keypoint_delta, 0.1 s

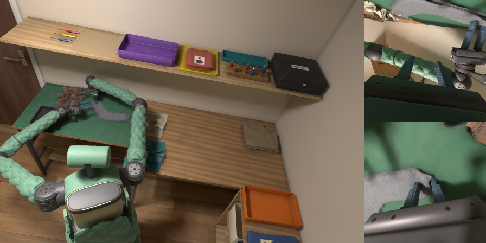R -550 1532 1556, 8 99 -11, -56 13 82, 28. L -544 1411 1387, 82 10 57, -57 0 82, 50. Base. Camera 1547, 11 73 68, 99 -15 0

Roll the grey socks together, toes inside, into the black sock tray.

R501502499499499502508499489 L500500500 B500500500
